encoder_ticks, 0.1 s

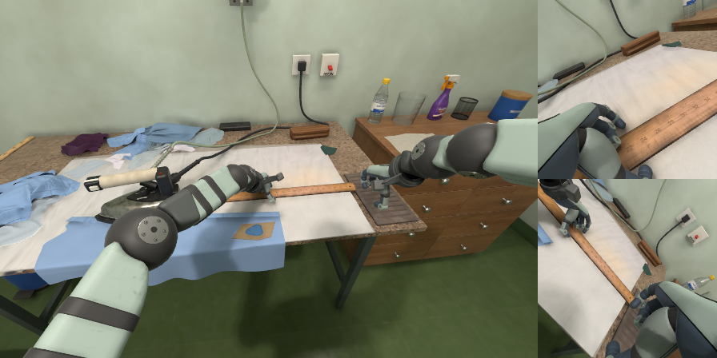R joints 170 26 2 115 19 -15 -23, 499 -302 994, -1 1 -100, 100 0 -1, 32, tips 13 8 92, 13 70 92, 5 36 62, -9 34 55. L joints 102 -9 50 42 27 -13 -7, 691 -93 858, 0 -47 -88, -100 0 0, 37, tips 14 -5 95, 13 -73 95, 5 -37 62, -8 -34 55. Torso joints 620. Camera 139 -12 1365, 77 -10 -63, -12 -99 0
3985,2342,2067,3353,2268,1874,1785,32,13,8,92,13,70,92,5,36,62,-9,34,55,3212,1948,2619,2526,2350,1895,1973,37,14,-5,95,13,-73,95,5,-37,62,-8,-34,55,620

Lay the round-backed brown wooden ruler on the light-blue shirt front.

3985,2342,2067,3352,2267,1874,1785,33,13,8,92,12,71,92,5,36,62,-9,33,56,3209,1946,2618,2525,2349,1896,1972,36,13,-7,93,13,-71,93,5,-37,63,-8,-34,56,620
